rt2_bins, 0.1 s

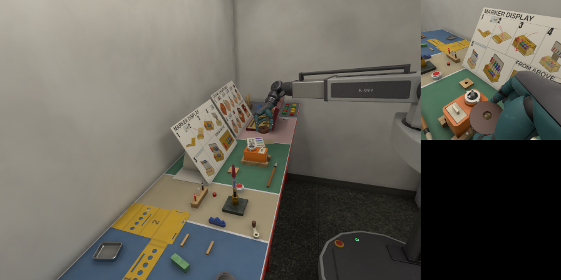R 625 -182 944, -19 51 -84, 94 35 0, 26, tips 15 14 122, 15 78 123, 7 32 70, -8 29 64, -17 31 56. Base. Camera 506 902 1413, 32 -84 -43, -95 -31 -9

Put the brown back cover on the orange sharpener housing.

0 137 144 128 128 128 130 225 128 128 128 128 128 128 128 128 128 128 128 128 128 128 128 128 128 128
